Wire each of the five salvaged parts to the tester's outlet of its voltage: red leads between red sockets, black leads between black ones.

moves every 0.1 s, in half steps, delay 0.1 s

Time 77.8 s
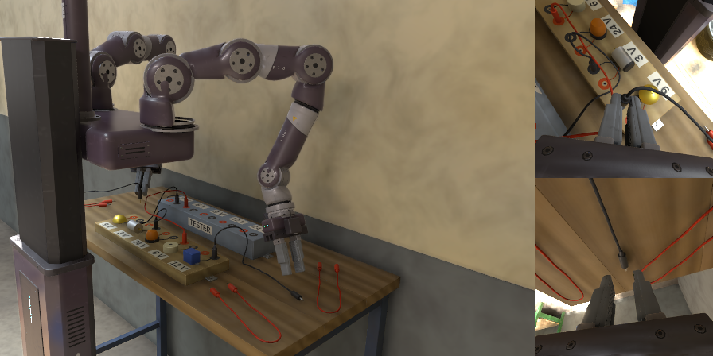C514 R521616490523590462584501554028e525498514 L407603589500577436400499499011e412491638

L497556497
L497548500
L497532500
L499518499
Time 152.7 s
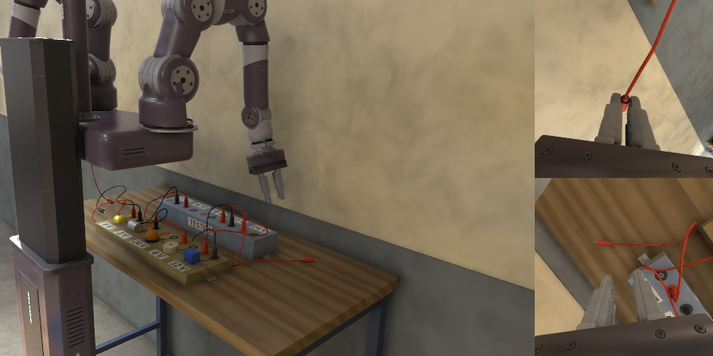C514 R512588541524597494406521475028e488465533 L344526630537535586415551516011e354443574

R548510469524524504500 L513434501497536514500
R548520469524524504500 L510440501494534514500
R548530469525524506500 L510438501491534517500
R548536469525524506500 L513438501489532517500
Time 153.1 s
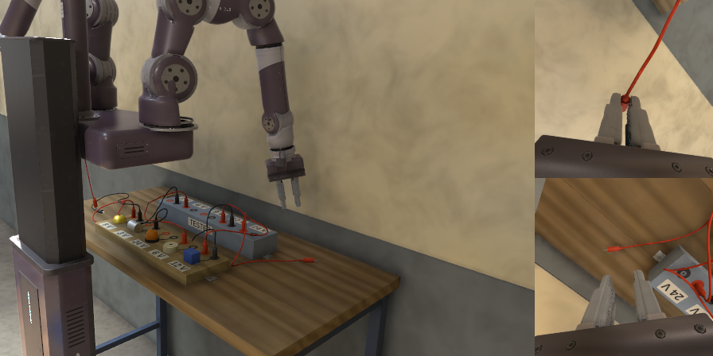C514 R523592534519598508402520497028e491472518 L347512630554543572417543536011e362437574

R547544470525524506500 L517448509486528511500
R545552472527526504500 L518466516483522503500
R538554476527526504500 L518500521482512487500
R531554480524524504500 L514530525480502475500
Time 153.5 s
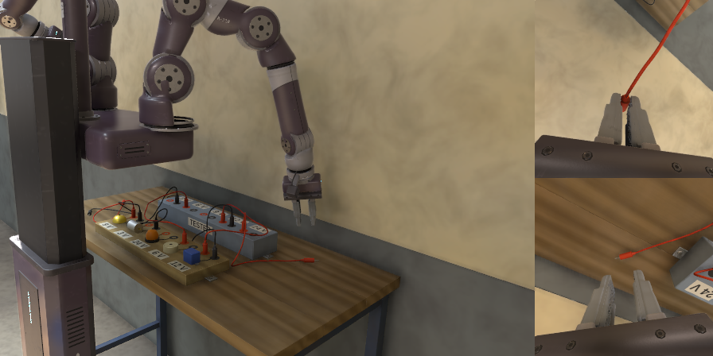C514 R533603528517595524403513519028e496486508 L350503633563554555423543547011e364435576

R525552483524524504500 L513544530482492467500
R520546486524524504500 L513544530484488470500
R511528492516516501500 L508528517492490483500
hold
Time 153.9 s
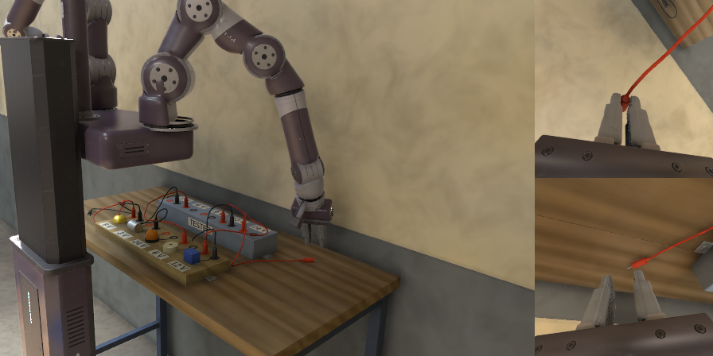C514 R538613524519591537407504537028e499498501 L354512639572546551433564537011e355439583

hold
L500498497500500500500
L500500500
hold
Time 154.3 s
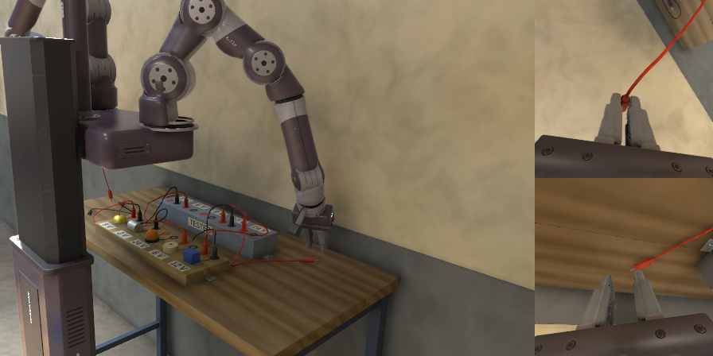C514 R538614524520590538407504538028e499498501 L354512638572546552433565536011e355439583

R500500503
R501500504
hold
hold
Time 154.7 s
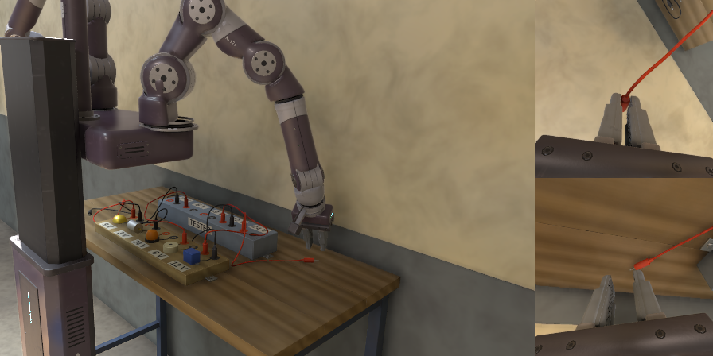C514 R538614525520590538407504538028e499498502 L354512639572546552433565536011e355439583

hold
hold
R503510497504504501500 L517516523492496486500
R504518496508508503500 L535532547484490473500
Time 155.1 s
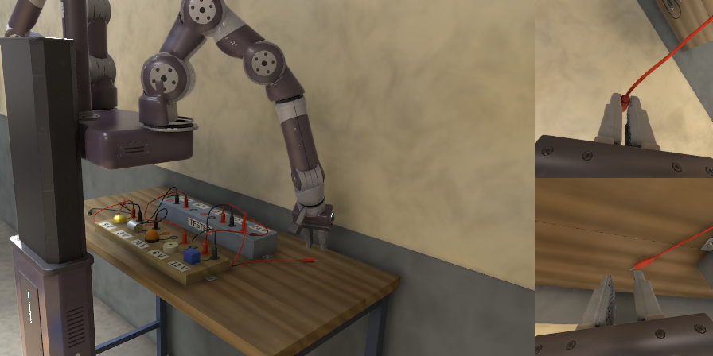C514 R538614525520590538407504538028e499498502 L354512639572546552433565536011e355439583

R503512497 L547538552479488470500
L549538544477488472500
R500500500 L545540526475490472500
L541540507475492472500
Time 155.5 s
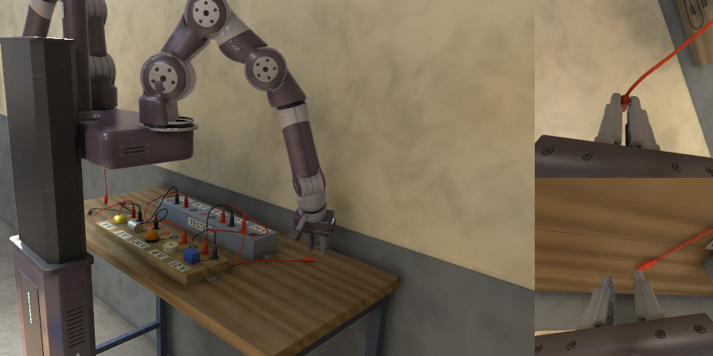C514 R539616524520589540409502541028e500501500 L364521649577537551448583518011e350445593

L537542497473492473500
L535542493473492476500
L534542492472492477500
L534544489469494477500
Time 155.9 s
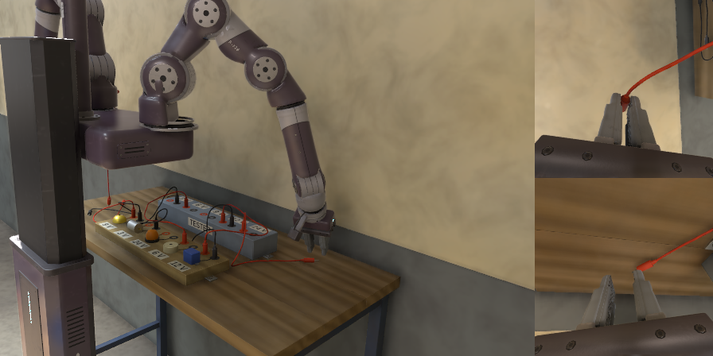C514 R539616524520589540409502541028e500501500 L372530649581532549465593498011e347451600

L534546489468494479500
L537544489468494482500
L538544487468496482500
L538548487466498483500
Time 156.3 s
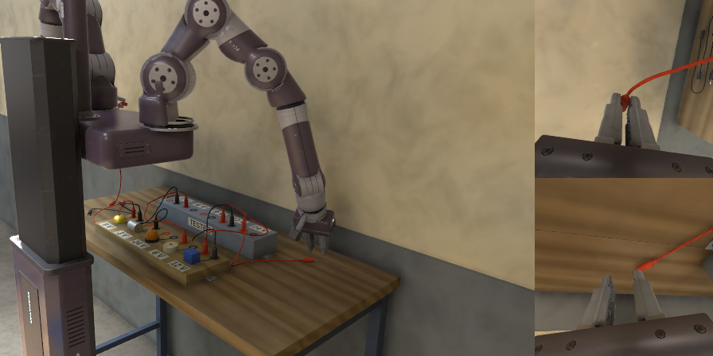C514 R539616524520589540409502541028e500501500 L380540647584530545480594473011e344458606

L540548486466500486500
L541548485465500490500
L542550483463500491500
L544552482463502491500
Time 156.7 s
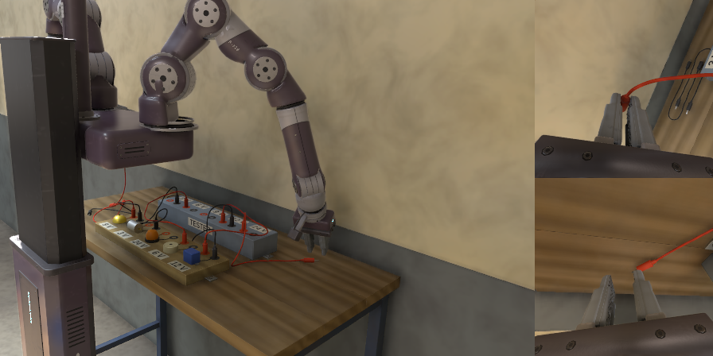C514 R539616524520589540409502541028e500501500 L389551644587532537490586449011e345465614

L547552482463506494500
L548554480463508500500
L548556480463508503500
L544558479465508504500
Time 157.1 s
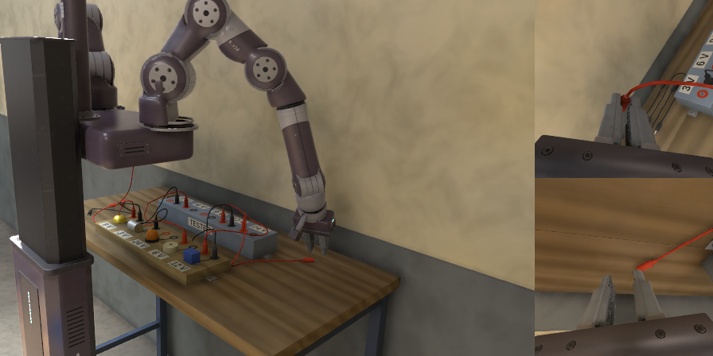C514 R539616524520589540409502541028e500501500 L400563640590538523489568428011e350473624

L535564479465506507500
L525570480463502508500
L510576482463498511500
L500578480466494514500
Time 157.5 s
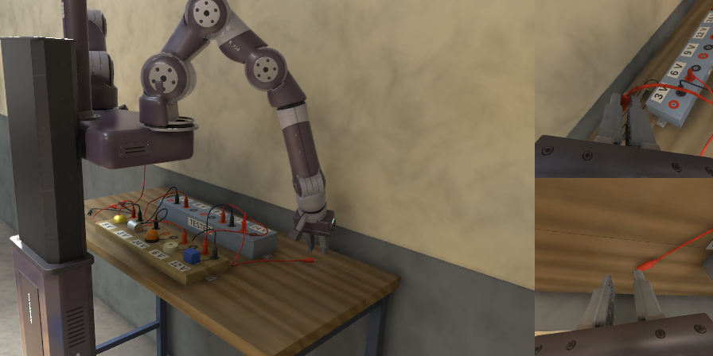C514 R539616524520589540409502541028e500501500 L407576637589545509484549414011e354481630

L497570469466492514500
L496556456465492513500
L496534445467488510500
L496514439470482507500
